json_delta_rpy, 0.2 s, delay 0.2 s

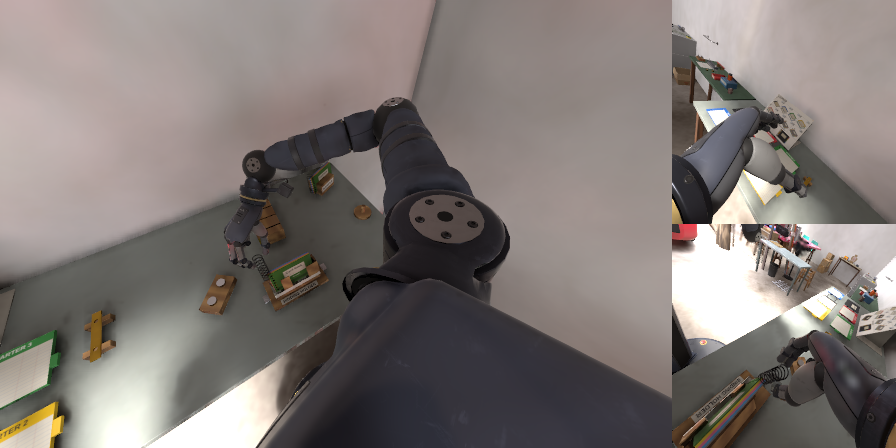R 411 -196 996, -24 11 -97, 8 99 9, 32, tips 15 24 124, 24 70 125, 6 70 125, -10 40 66, -22 39 59. L 359 399 1289, 66 -62 -43, -73 -66 -17, 96, tips 15 12 123, 21 -106 124, 4 -106 125, -13 -107 122, -28 -104 102. Base. Head -57 52. Camera 90 -64 1491, 34 -52 -78, -84 -54 0

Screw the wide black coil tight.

{"right": {"position": {"x": 0.3, "y": 0.7, "z": 0.3}, "rotation": {"roll": 4.6, "pitch": -3.7, "yaw": 22.7}}}
